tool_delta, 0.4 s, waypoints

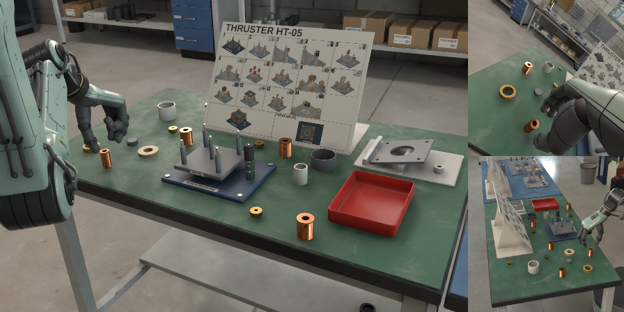R -333 489 1020, 0 100 0, 51 0 86, 44, tips 19 24 149, 31 88 150, 8 87 150, -13 48 80. Base. Camera 565, -2 47 88, 100 5 0

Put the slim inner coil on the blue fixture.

R508499510500500499489t500505500i500493500m500494500r500500500 B500500500
